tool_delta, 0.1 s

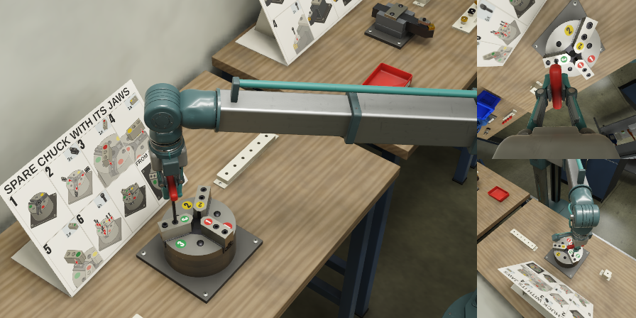R -145 1156 1033, 1 100 0, 98 0 22, 14. Base. Camera 1390, 0 72 70, 100 1 0

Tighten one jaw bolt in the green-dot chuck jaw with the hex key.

R500500500501501428486
